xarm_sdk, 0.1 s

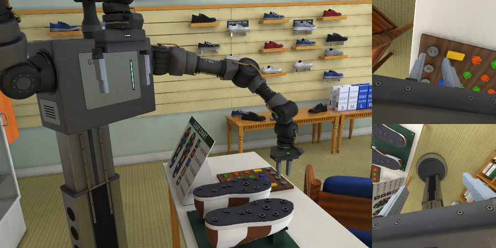R 366 -125 1355, 0 0 -100, 0 -100 0, 110. L 470 592 863, -1 0 -100, -61 -79 1, 34. Base. Camera 908 -529 1442, -64 72 -28, 76 65 -5
right.set_servo_cartesian([366.0, -124.8, 1355.4, -180.0, 0.0, 0.0])
right.set_gripper_position(850)
left.set_servo_cartesian([469.6, 591.6, 863.4, 179.7, 0.4, -37.8])
left.set_gripper_position(260)
base.move(0.0, 0.0, 0.0)

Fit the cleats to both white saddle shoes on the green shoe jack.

right.set_servo_cartesian([365.8, -124.6, 1355.4, -180.0, 0.0, 0.0])
left.set_servo_cartesian([474.3, 591.9, 847.8, 179.9, 0.4, -37.8])
